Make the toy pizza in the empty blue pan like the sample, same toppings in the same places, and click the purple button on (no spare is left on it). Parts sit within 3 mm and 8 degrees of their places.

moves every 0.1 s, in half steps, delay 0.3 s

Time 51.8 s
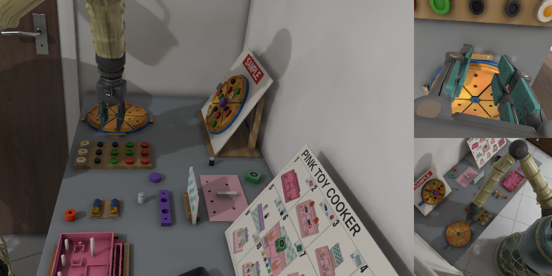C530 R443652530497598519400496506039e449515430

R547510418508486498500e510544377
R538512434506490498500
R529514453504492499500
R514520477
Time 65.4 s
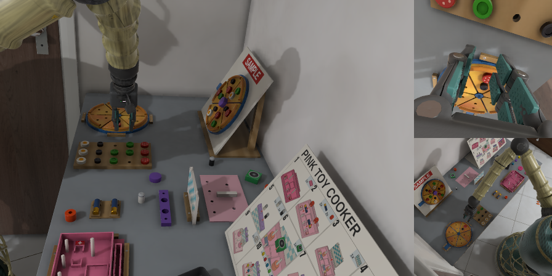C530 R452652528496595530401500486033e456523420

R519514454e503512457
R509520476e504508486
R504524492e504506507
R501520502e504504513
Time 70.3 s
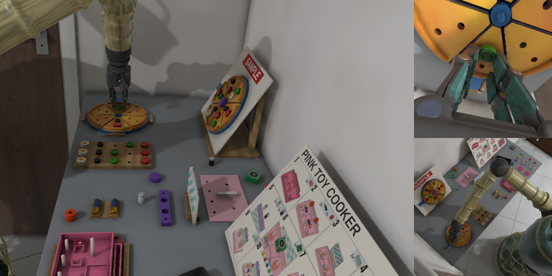C530 R437658580495595529401500486023e450531467

R500500500500500500510
R500498500500500500505
hold
R500498500
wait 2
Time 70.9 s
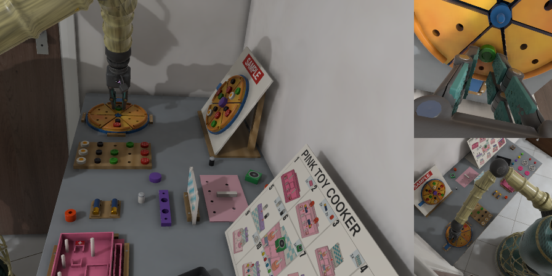C530 R437658580495595529401500486023e450531468

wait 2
R504482492e503494484
R509466481500500500507e506484467
R522468451e514482443
R535484424e520484424
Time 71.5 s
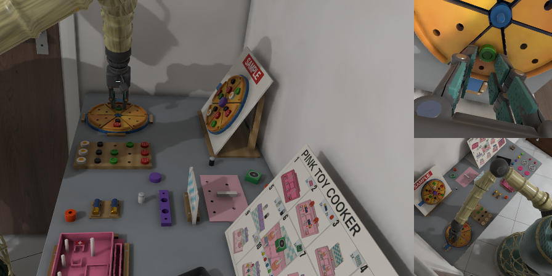C530 R437658580495595529401500486028e450531468

R545494410e524490411
R548498405e525494406
R548498405e522498405
R548498405e520500404
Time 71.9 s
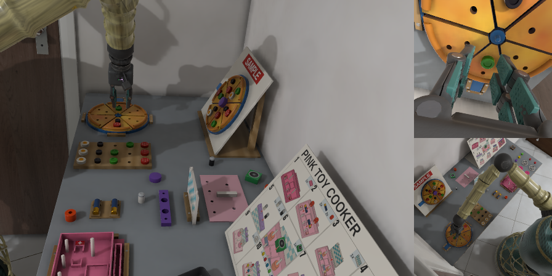C530 R442653570496595530401500486035e452527456

R545502404e517504402
R548500405e513506402
R548500405e510510400
R546502406e507512401
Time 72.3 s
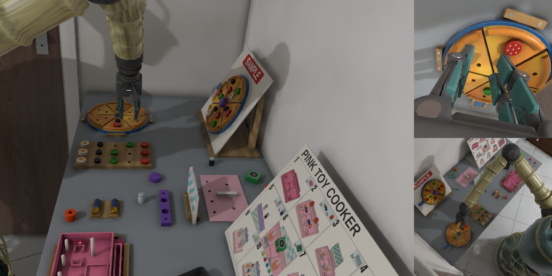C530 R452652549496595530401500486035e457526435

R544506408e505516404
R542508413e501516411
R535512432e502518432
R525516452e503516455
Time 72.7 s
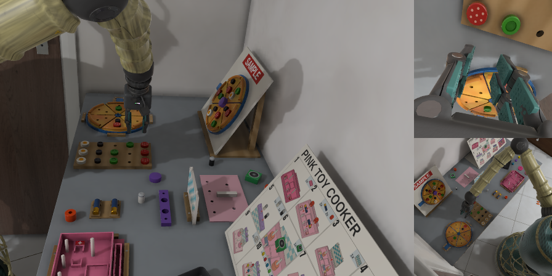C530 R463653528496595530401500486035e459528412

R511520476e503512482
R502522493e505508503
R500520500
R501514502
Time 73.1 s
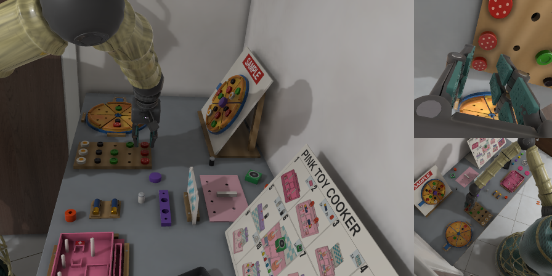C530 R470655512495595530401500486035e460533396

hold
hold
hold
hold
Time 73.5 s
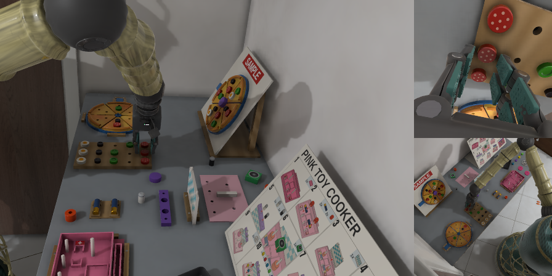C530 R471660511495596529401500486035e461534397

hold
hold
R499500503
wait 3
R500498500500500500485
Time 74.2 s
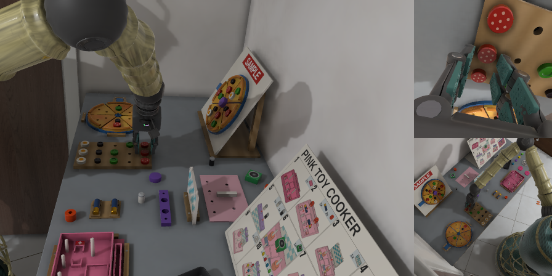C530 R471660511496596529401500486035e461534398

hold
hold
hold
R498488501
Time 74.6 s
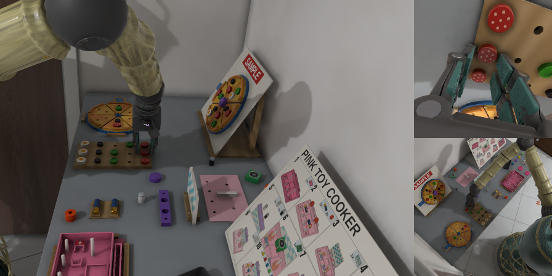C530 R471660511496596529401500486030e461534398

R498466501500500500494
R490456520
R473462555e495478544
R461478584e497478578
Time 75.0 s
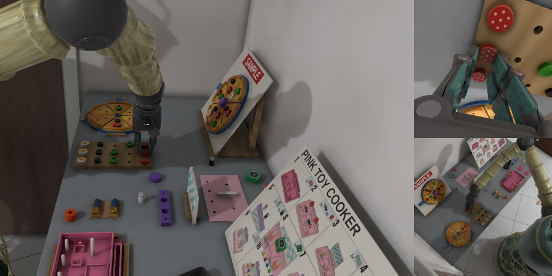C530 R471659511496596529401500486025e461534397

R457490597e498482595
R455496598e496486600
R455498596e494488600
R455498598e491492599
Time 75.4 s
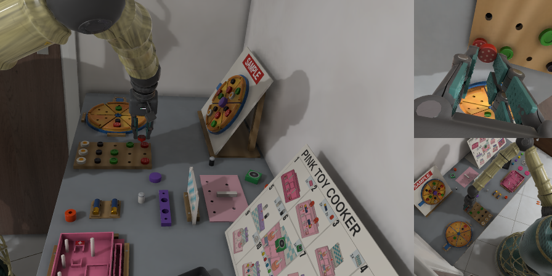C530 R466651522496596529401500486025e459529406

R455500598e487496598
R455500598e485500597
R455500598e483504593
R455500598e481506592
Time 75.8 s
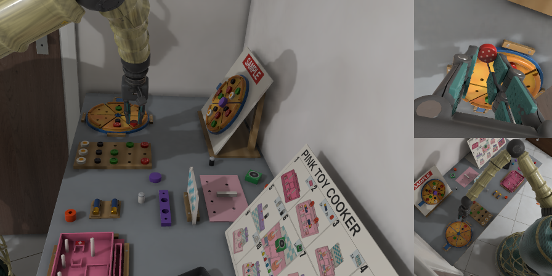C530 R456650544495596529401500486025e458526428

R455500596e476508591
R456500594e475510588
R459504589e477516581
R467508575e480518569
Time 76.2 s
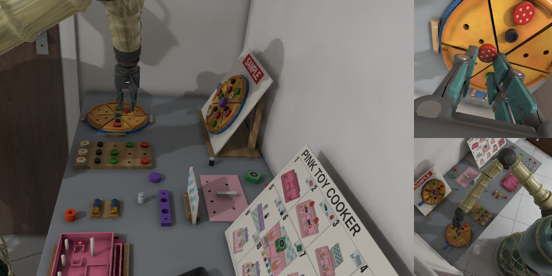C530 R446651566495596529401499486025e454527450

R477508553e484514549
R487506531e491508530
R493502513e495504512
hold
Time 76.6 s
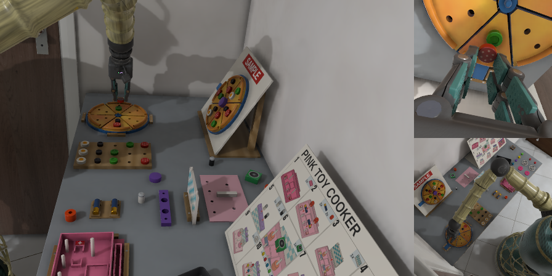C530 R437652585495596529401499486025e449530468

hold
hold
hold
hold
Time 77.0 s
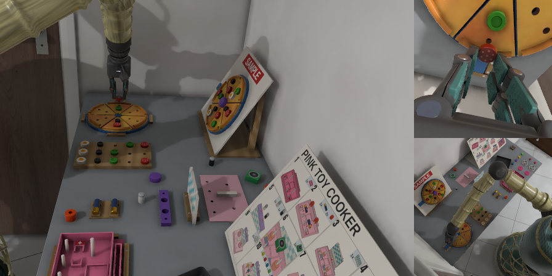C530 R435652589495595529401500486025e448531472

R501502497
hold
hold
hold
R499506498
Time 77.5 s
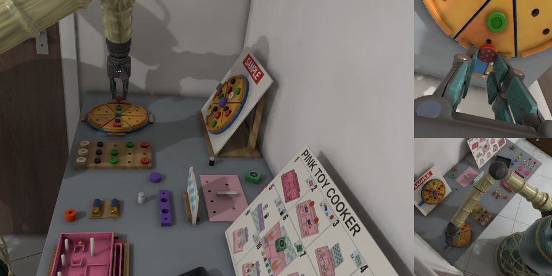C530 R436653589495595529401500486025e448531472

R499514496
R499518498
R500514500
R500512500499500498500
R500512500
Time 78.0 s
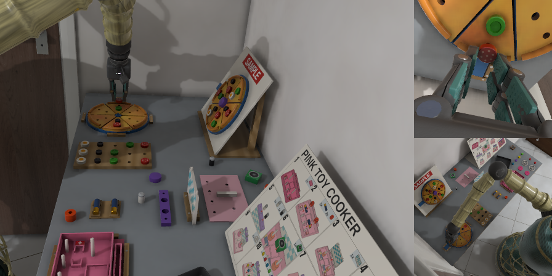C530 R436655588495595529401500486025e448532472

R500512500
R500510500
hold
hold
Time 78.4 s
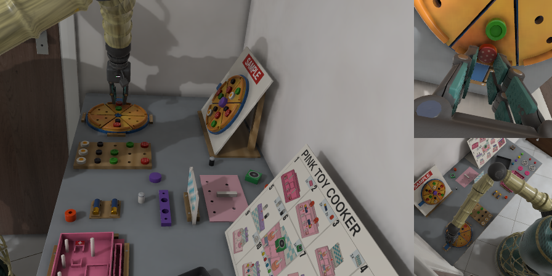C530 R436658589496596529401500486025e447533474

R500500500500500500510
R500498500500500500505
hold
hold
hold
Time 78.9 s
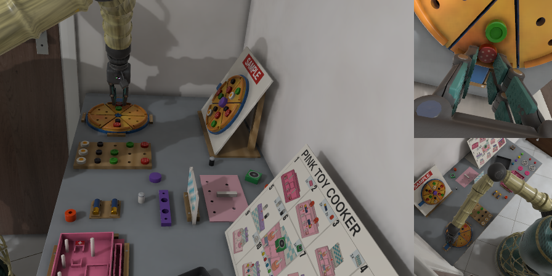C530 R436658588496596529401500486025e447533474

hold
hold
R502482493500498500500e511500482
R505466482498492501503e518498465
R512470452496482501500
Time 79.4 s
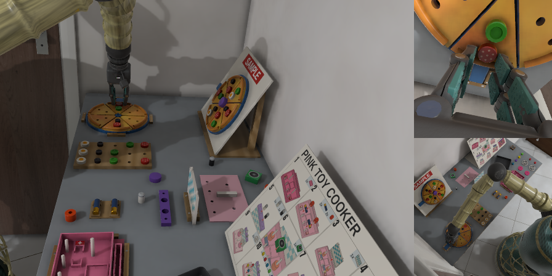C530 R436658588496596529401500486030e447533474

R518484425496472501500
R526494410496464501500
R528498403496458501500e554532399
R528500401498454501500e551538396
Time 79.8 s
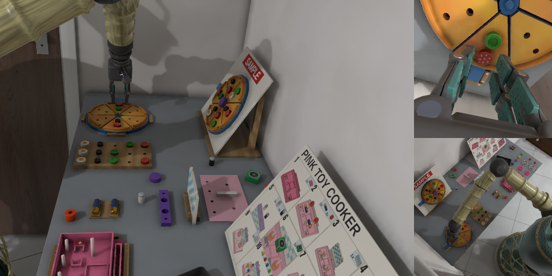C530 R438653581493596527403500476033e451533467

R528502401498452501500e543538396
R526500402500452500500e535538399
R526500404500452500500e531538398
R528502401501452502500e525540400
